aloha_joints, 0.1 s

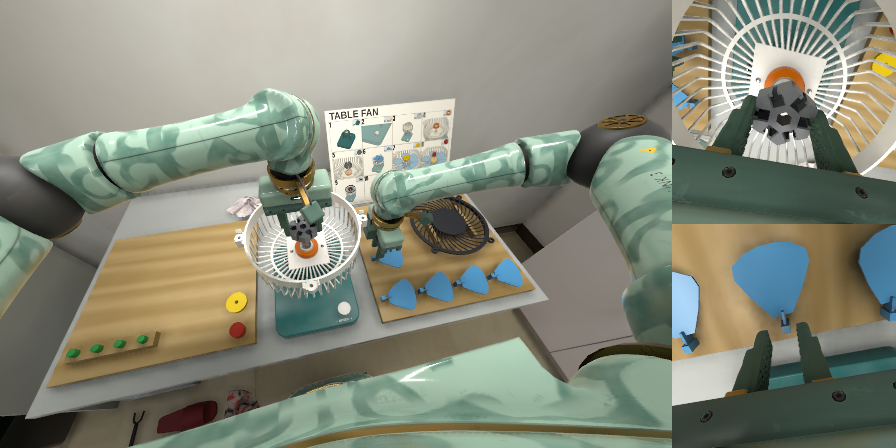R joints 92 43 -113 111 99 -79 5, 415 -193 856, 0 0 -100, -100 2 0, 26. L joints 92 11 -84 99 125 -117 -55, 414 -12 1008, 0 0 -100, 3 100 0, 51. Torso joints 338. Base. Camera 139 -17 1366, 59 -13 -79, -22 -98 0
[1.600, 0.196, -1.474, 1.736, 2.182, -2.042, -0.953, 0.46, 1.602, 0.749, -1.973, 1.944, 1.722, -1.381, 0.094, 0.23, 0.338, 0.000, 0.000, 0.000]

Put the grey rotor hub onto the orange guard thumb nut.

[1.571, 0.199, -1.479, 1.739, 2.145, -2.029, -0.963, 0.37, 1.602, 0.749, -1.973, 1.944, 1.722, -1.381, 0.093, 0.23, 0.338, 0.000, 0.000, 0.000]
